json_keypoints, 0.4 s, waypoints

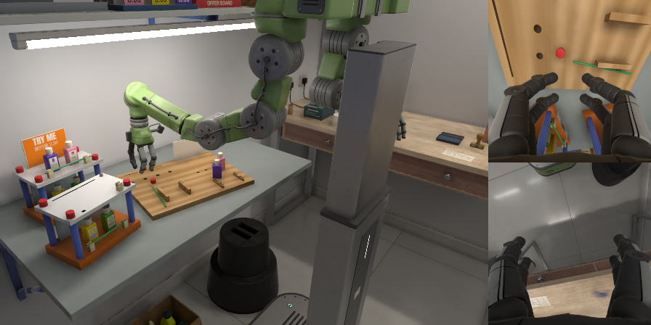R 10 -592 126, 0 0 -100, 97 -24 0, 126, tips 18 -74 147, 18 74 147, -18 74 147, -18 -74 147. L 549 308 108, -3 5 -100, -99 16 4, 35, tips 19 25 147, 18 -25 146, -18 -25 146, -18 25 147. Base. Camera -437 958 677, 57 -70 -44, -77 -64 2
{"right": {"points": [10.5, -592.2, 246.3, -60.7, -574.5, 126.5, 81.2, -609.6, 126.2], "thumb": [18.4, -73.9, 146.7], "index": [18.4, 73.7, 146.7], "middle": [-18.4, 73.7, 146.7], "ring": [-18.4, -73.7, 146.7]}, "left": {"points": [552.3, 302.3, 227.8, 522.1, 312.8, 109.0, 575.9, 303.9, 107.0], "thumb": [18.5, 25.2, 146.6], "index": [18.4, -25.3, 146.4], "middle": [-18.4, -25.1, 146.3], "ring": [-18.4, 25.2, 146.7]}, "base": [0.0, 0.0, 0.000]}

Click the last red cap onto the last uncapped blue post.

{"right": {"points": [10.3, -592.2, 246.3, -60.8, -574.5, 126.4, 81.0, -609.6, 126.1], "middle": [-18.4, 73.6, 146.7], "ring": [-18.4, -73.6, 146.7]}, "left": {"points": [562.7, 281.1, 182.2, 535.5, 286.9, 62.3, 588.7, 275.1, 62.1], "thumb": [18.5, 25.3, 146.6], "index": [18.4, -25.4, 146.4], "ring": [-18.4, 25.3, 146.6]}, "base": [0.1, -0.1, 0.000]}
